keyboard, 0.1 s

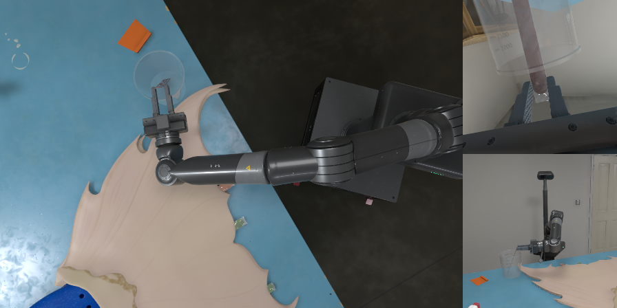R -198 966 236, -17 5 98, -99 0 -17, 24. Camera 1145, -1 100 7, 100 1 0

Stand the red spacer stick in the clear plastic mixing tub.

> z12
